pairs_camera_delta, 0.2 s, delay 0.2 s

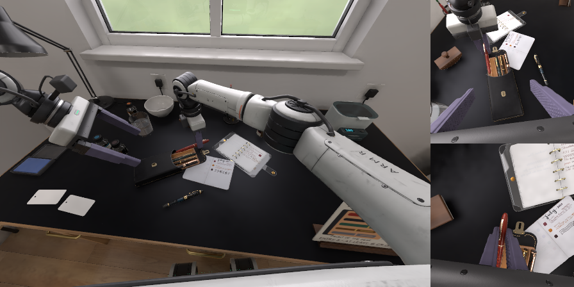R -68 -1 614, 6 65 76, 39 68 -61, 14. L -246 5 440, 54 40 74, 32 71 -63, 121. Base. Camera 484, 0 -67 -74

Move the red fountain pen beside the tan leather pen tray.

R: position x=-11 y=+10 z=+4 rotation rx=-1.4 ry=-2.3 rz=+2.0 grip=+15 | L: position x=-1 y=+0 z=+0 rotation rx=-0.4 ry=+0.2 rz=+0.4 grip=+7 | base forward=+0 left=+0 turn_left=+0.0
